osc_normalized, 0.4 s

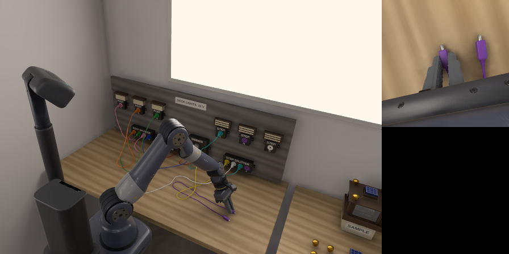R 447 -363 15, -5 -47 -88, -99 11 0, 12. Base. Camera -566 -613 1037, 79 38 -49, 45 -89 4

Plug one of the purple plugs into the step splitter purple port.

[0.176, -0.025, 0.283, -0.002, -0.004, 0.342, 1.00, 0.000, 0.000, 0.000]
